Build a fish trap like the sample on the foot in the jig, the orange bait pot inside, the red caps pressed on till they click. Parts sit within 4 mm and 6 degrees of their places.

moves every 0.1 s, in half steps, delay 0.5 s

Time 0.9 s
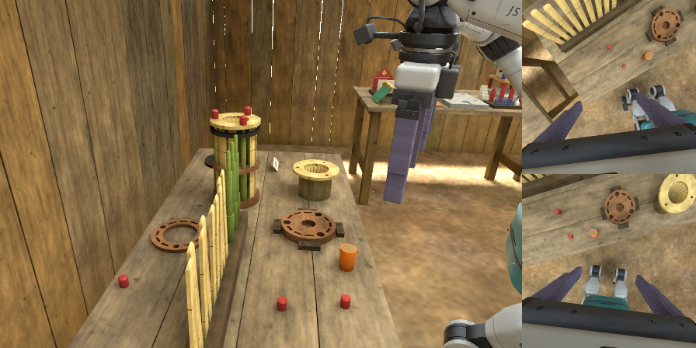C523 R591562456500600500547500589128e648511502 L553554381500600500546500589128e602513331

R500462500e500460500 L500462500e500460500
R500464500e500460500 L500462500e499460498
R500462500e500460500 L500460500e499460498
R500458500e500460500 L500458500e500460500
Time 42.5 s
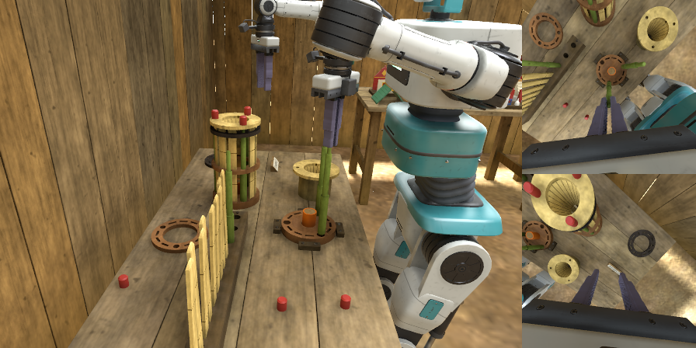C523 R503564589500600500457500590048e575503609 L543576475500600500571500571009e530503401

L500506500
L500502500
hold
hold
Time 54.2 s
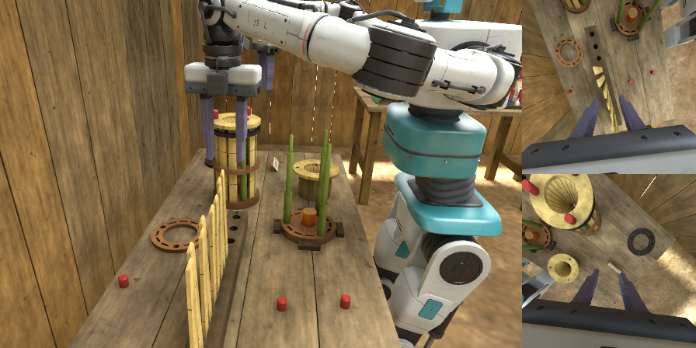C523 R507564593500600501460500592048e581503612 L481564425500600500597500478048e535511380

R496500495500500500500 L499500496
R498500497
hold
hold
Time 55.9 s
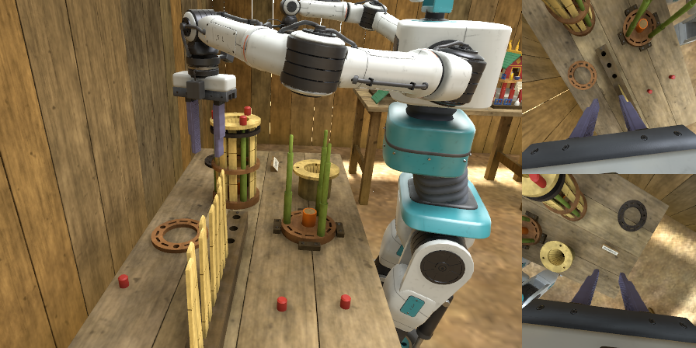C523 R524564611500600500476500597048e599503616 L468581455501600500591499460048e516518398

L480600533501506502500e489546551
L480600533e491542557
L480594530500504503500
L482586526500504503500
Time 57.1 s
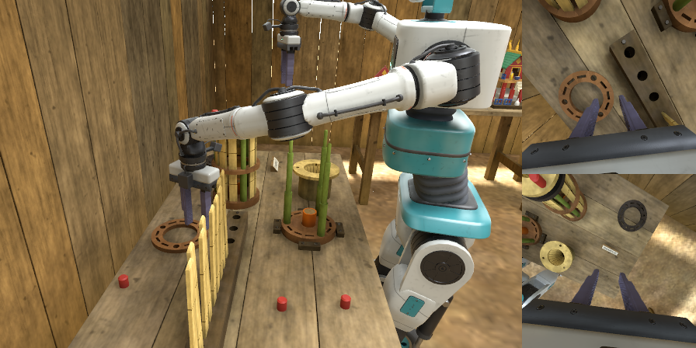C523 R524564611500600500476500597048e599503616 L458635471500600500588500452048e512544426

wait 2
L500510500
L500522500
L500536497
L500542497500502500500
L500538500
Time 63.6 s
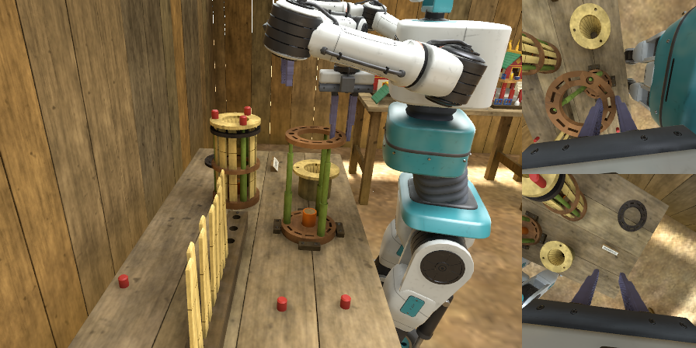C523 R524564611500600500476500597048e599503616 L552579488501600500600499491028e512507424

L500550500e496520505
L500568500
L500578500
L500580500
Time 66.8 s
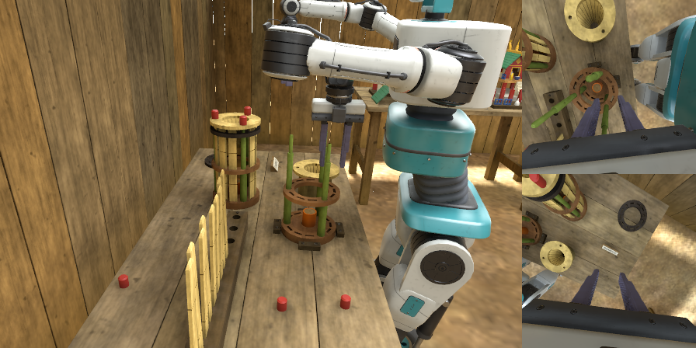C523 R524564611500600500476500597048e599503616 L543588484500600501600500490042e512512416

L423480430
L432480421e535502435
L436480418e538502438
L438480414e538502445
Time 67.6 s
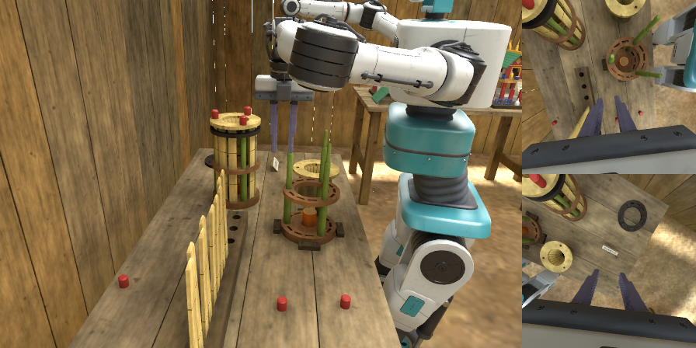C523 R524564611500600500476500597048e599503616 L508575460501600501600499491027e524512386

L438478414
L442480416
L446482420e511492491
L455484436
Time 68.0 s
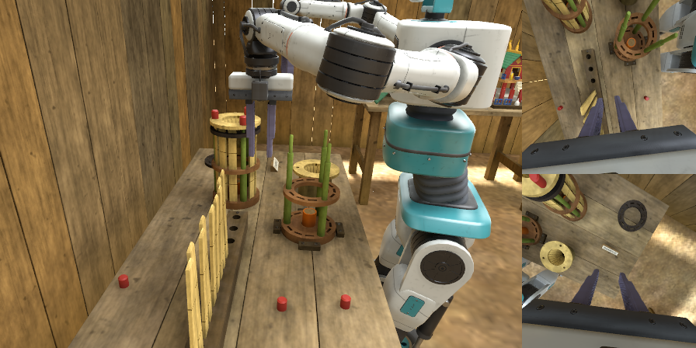C523 R524564611500600500476500597048e599503616 L497571443501600501600500491027e532514376

L469488456
L482494476
L493498491
hold
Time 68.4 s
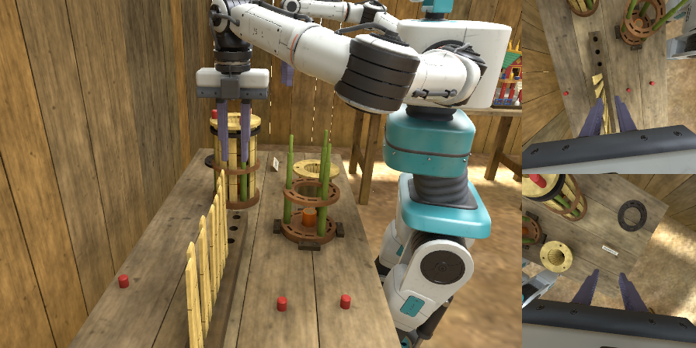C523 R524564611500600500476500597048e599503616 L482566422501600501600499491027e536514372

hold
B500500501
B500500509
B500500523
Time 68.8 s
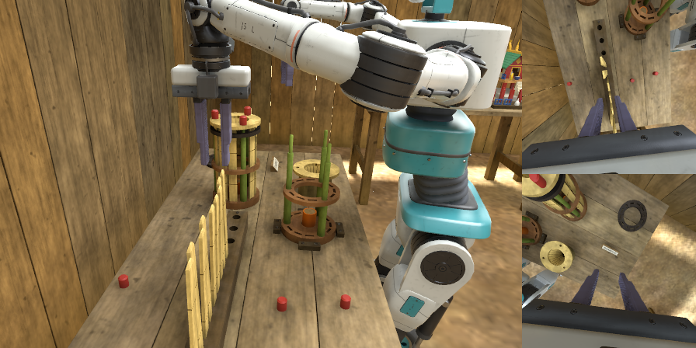C523 R524564611500600500476500597048e599503616 L478564416501600501600500491027e536514372

R499500498 B500500539
R498500497 L500502497 B500500552
R498500497 L502502496 B500500562
B500500568
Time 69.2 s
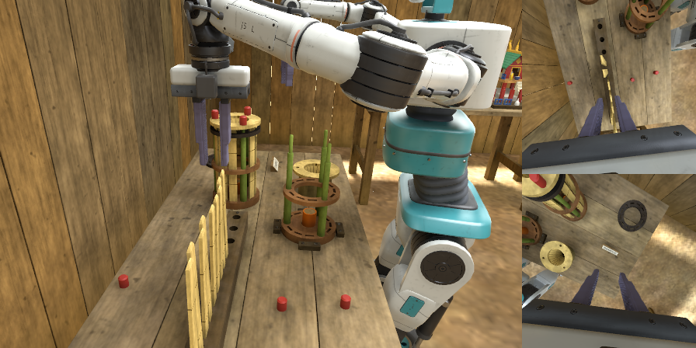C523 R524564610500600500476500597048e598503616 L478564416500600501600500492027e537514371

L502500499500498500500 B500500569
B500500566
R500500500 B500500559
L498498501 B500500548
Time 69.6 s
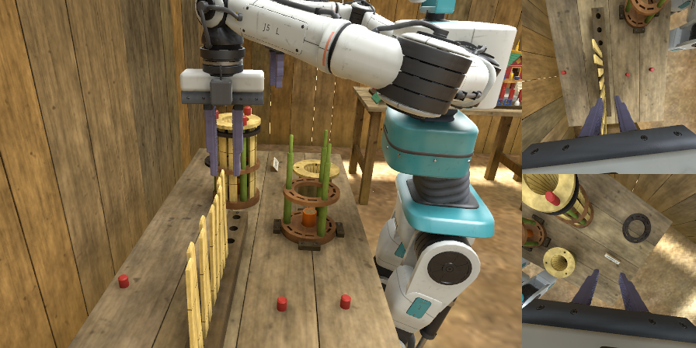C523 R505564595500600500461500592048e578503611 L490564395500600500600500507027e555514360

B500500534
R500500503 B500500519
R501500504 L498500504
L498500504499502498500
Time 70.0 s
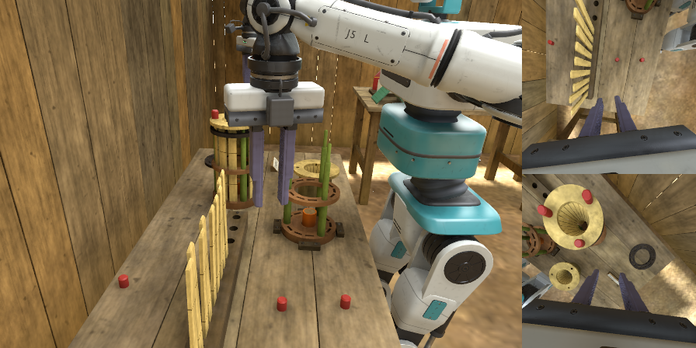C523 R487564573500600500445500584048e553503601 L508564374500600501597500526027e581514350

R501500502 L498500501
L499500498500500500500
hold
hold
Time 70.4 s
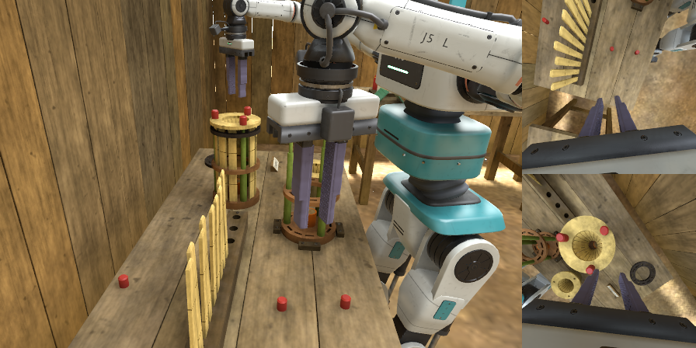C523 R480564561500600500438500579048e545503597 L518564364500600501594500534027e590514348

hold
R497508512
R494520528498502501500
R489538551498506504500
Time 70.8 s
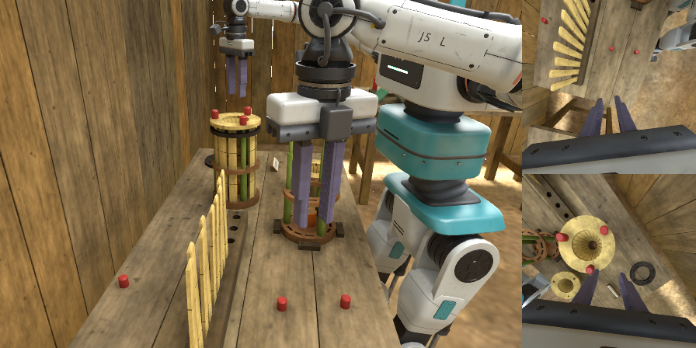C523 R480564561500600500438500579048e546503597 L518564365500600500594500533027e589514349

R484552571496508505500
R481560583495508506500
R480562589496508508500
R480566589498508507500e519524518
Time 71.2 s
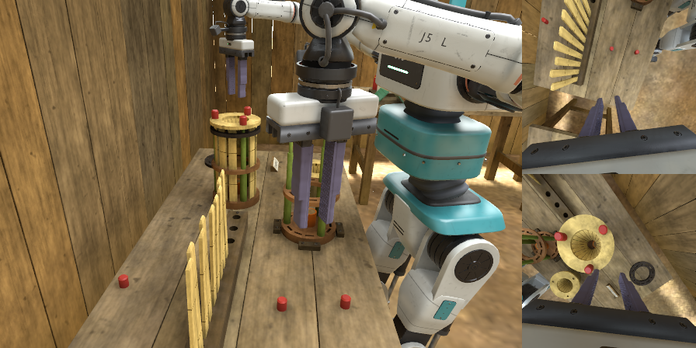C523 R479567566499600500439500579048e547504598 L518564365500600500594500533027e589514349

R479568584498508507500
R480574579498508507500
R483582573498508507500
R485590559496508508500
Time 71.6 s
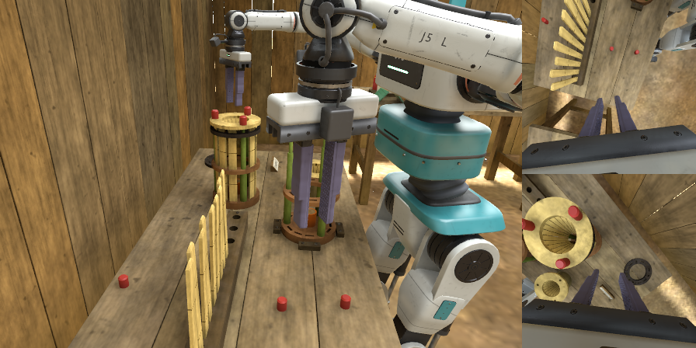C523 R475580584495600497444500583048e551512604 L518564365500600500594500533027e589514349

R487598545496508508500
R491604527498508507500e492532493
R494606512498508507500e488530491
R497604502498508507500
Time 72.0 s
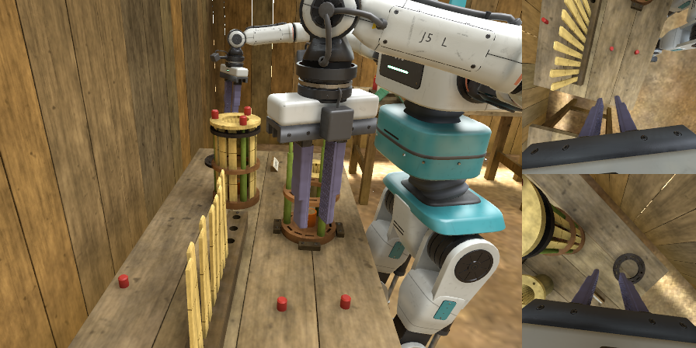C523 R472595599491599495449500586048e552518605 L518564365500600500594500533027e589514349

R497598500498508507500
R499572498
R500546500500502503500
R499520498
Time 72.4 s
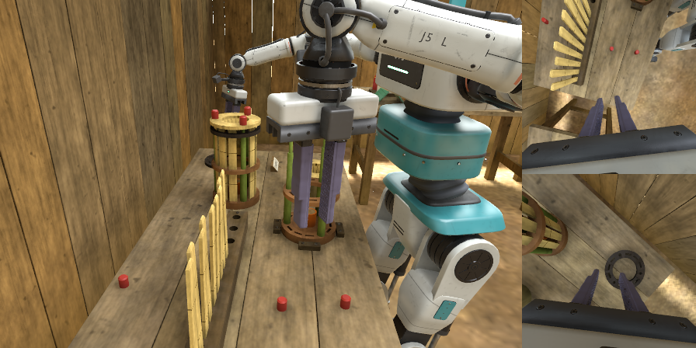C523 R470617605486599493454500589048e550525604 L518564365500600500594500533027e589514349

hold
hold
hold
hold
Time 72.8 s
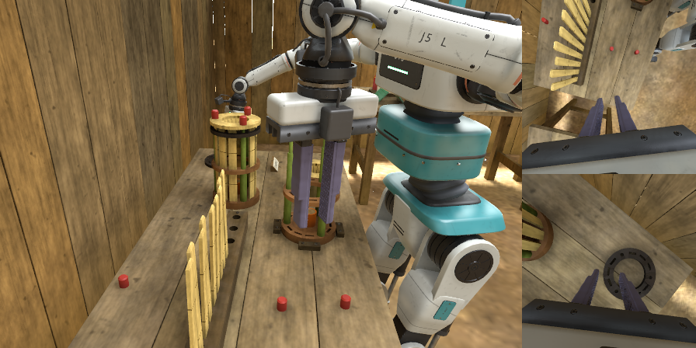C523 R469634605482598492457500590048e548533602 L518564365500600500594500533027e589514349

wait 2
R500510500
R500522500
R500536500
R497542500
R497538500
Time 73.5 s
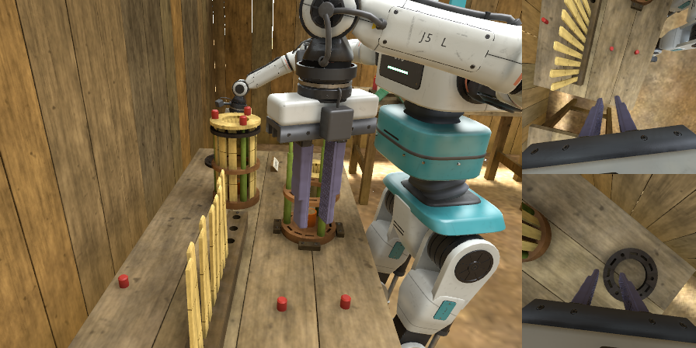C523 R469634605482598492457500590048e548533602 L518564365500600500594500533027e589514349

R499530498
R500524500
R500520500
hold
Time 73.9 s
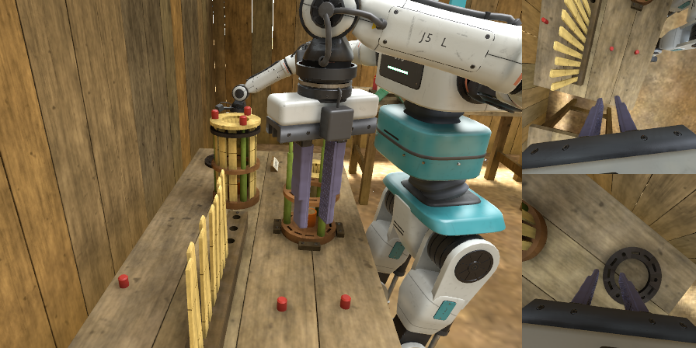C523 R469642605482598492457500590048e546537599 L518564365500600500594500533027e589514349

hold
R500500500
R500500500500500500470
hold
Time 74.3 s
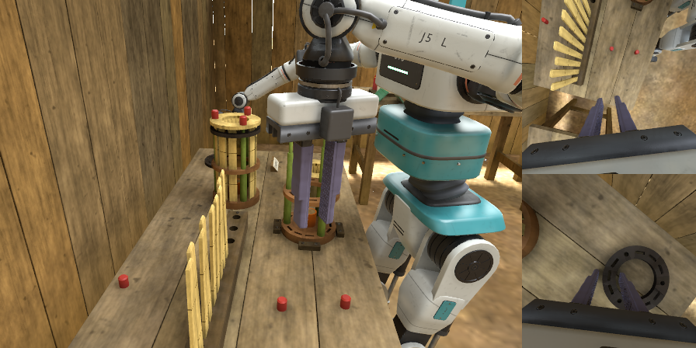C523 R469647605482598492457500590048e544541597 L518564365500600500594500533027e589514349

hold
hold
hold
hold
hold
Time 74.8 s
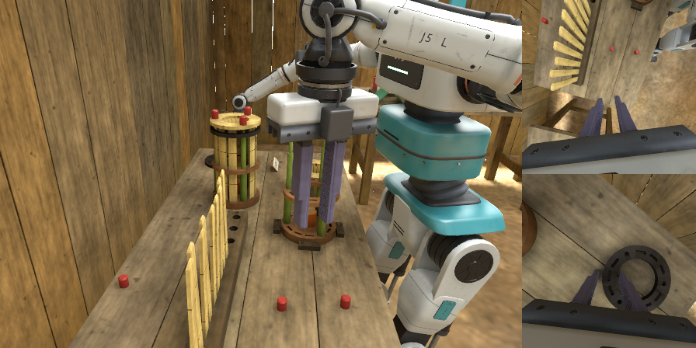C523 R469647605482598492457500590030e544542597 L518564365500600500594500533027e589514349

hold
R500486500
R502468499500502500500e508472514
R508440494500506500500e519448528
R515416486500512500500
R524406476499516498500
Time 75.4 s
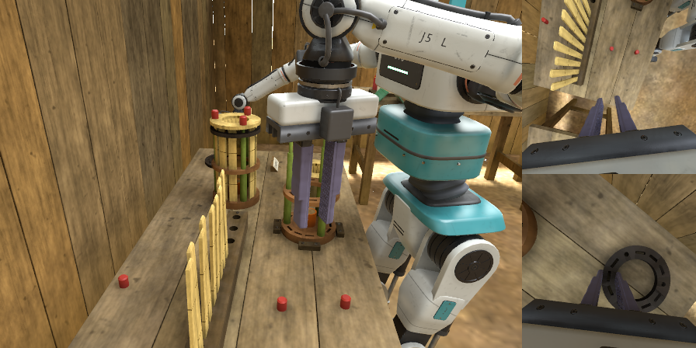C523 R469647605482598492457500590029e544542597 L518564365500600500594500533027e589514349

R532406466499516498500
R537406459500516500500
R541408458500518500500
R541408458499518498500
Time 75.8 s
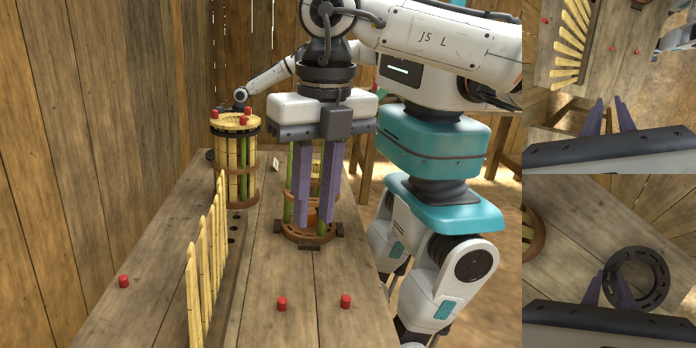C523 R471635604481598493462499592029e548532603 L518564365500600500594500533027e589514349

R540410457499518498500
R540410457499516498500
R541410458499516498500
R541410458499518498500
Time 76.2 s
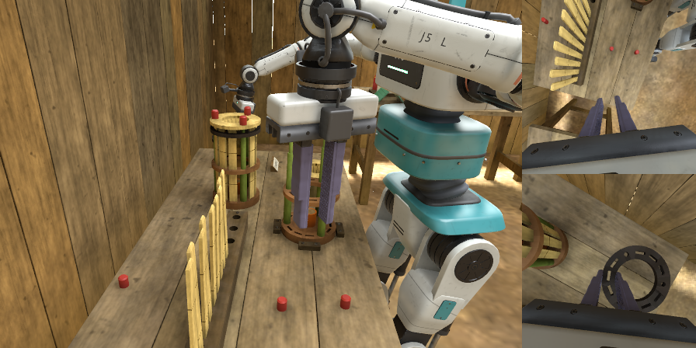C523 R480612595480598496476499597029e561523611 L518564365500600500594500533027e589514349

R541410455500518497500
R542410453500516497500
R541414448499516498500
R541428435499518498500e489472493
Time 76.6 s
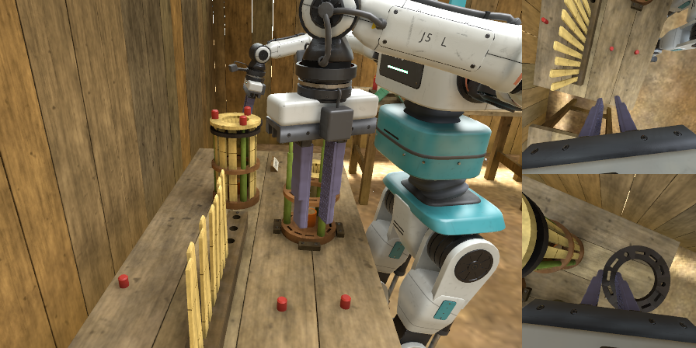C523 R488592586479598498489500599029e571522615 L518564365500600500594500533027e589514349

R540442421500518497500e473464488
R536458409500516497500
R534478400499516498500
R532492397499518498500
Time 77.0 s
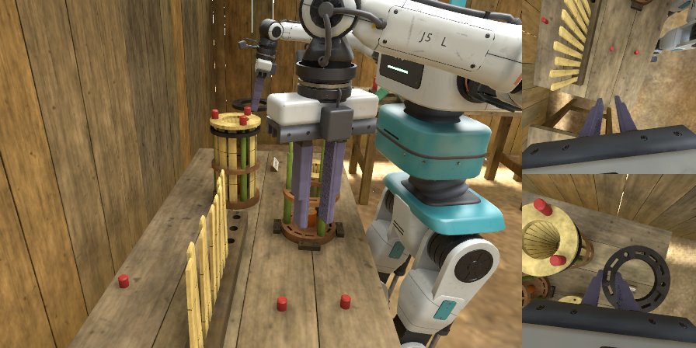C523 R496576577479598501501500600029e573520616 L518564365500600500594500533027e589514349

R531498396499518498500
R529500394499516498500e432452449
R529500394499516498500e432448439
R529500394497518500500e434448427
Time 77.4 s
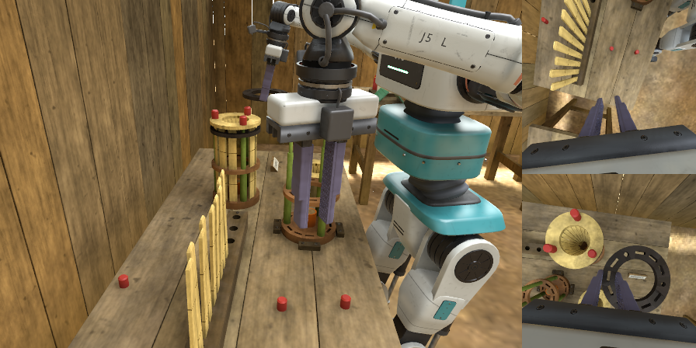C523 R504566558480598504514499599029e565512612 L518564365500600500594500533027e589514349

R529500394497518500500
R529500394499518498500
R529500394499518498500
R529500394498516501500
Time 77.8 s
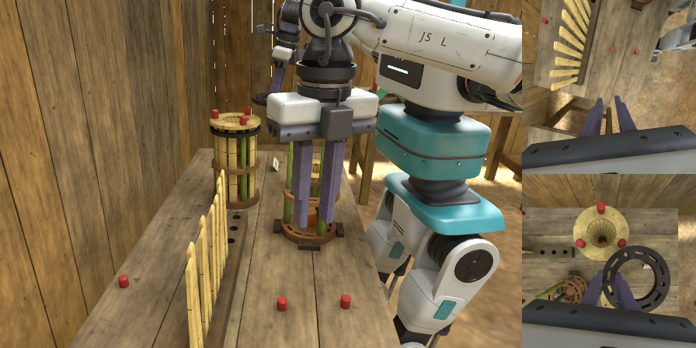C523 R511566533481598507529499596029e551502601 L518564365500600500594500533027e589514349

R529500397498516501500e461468394
R529500397499518498500e470470389
R528500395499518498500e477478389
R527502401498514501500e484486394
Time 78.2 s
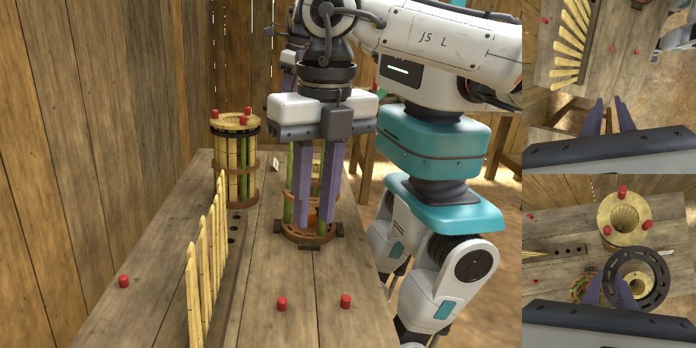C523 R517566513482598509540499591029e537493581 L518564365500600500594500533027e589514349

R526508412498512501500e491494406
R516516442e494502436
R508522471
R501516492
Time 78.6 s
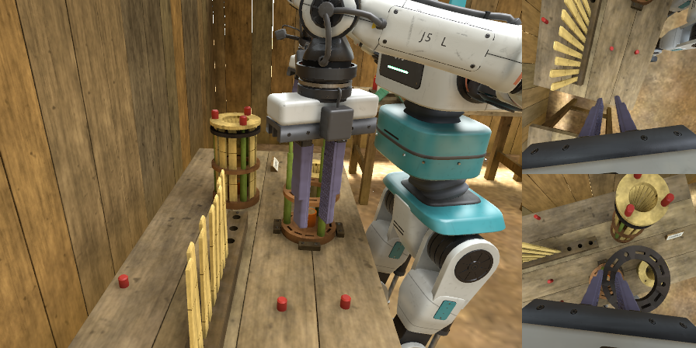C523 R523566490484598511552499585029e530487556 L518564365500600500594500533027e589514349

hold
hold
R500498500
hold
